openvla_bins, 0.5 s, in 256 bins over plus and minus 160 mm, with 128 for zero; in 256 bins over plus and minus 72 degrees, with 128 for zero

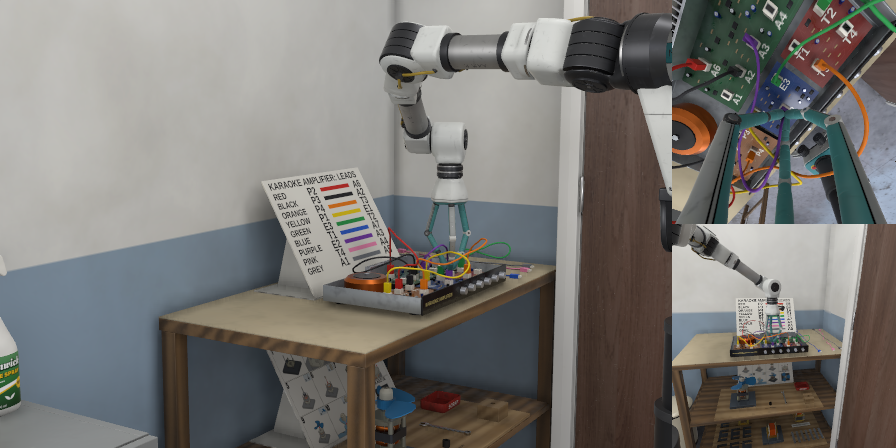R 262 94 2303, 1 99 15, 88 7 -48, 0, tips 0 -6 200, 5 5 200, -4 4 200. Base. Camera 1345, 0 -99 -15

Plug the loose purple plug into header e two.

128 124 128 128 128 128 0 128 125 129 130 129 129 125 130 129 128 128 128
